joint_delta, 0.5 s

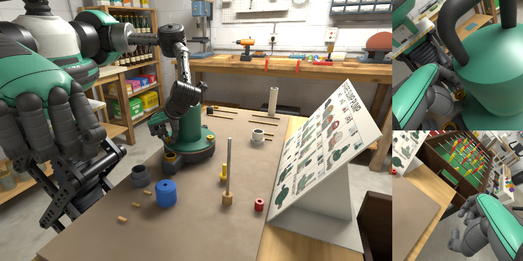R joints 86 73 -62 100 78 -75 22, 536 -359 1124, 0 1 -100, 100 7 0, 14, tips 18 26 107, 17 68 108, 7 43 74, -10 41 66, -22 39 60. L joints 94 13 -110 75 121 -105 -129, 391 72 913, -5 17 -98, 98 -20 -8, 16, tips 15 -29 124, 24 -60 126, 6 -59 125, -10 -40 64, -21 -39 57. Torso joints 291. Base. Camera 753 -484 1254, -38 82 -43, 91 41 -3

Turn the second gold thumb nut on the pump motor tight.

R501499500499500499500501t500500500i500500500m500500499r500500500l500500500 L567449439691256469140484t504472489i498514495m500511495r500500496l500500497 B500500500
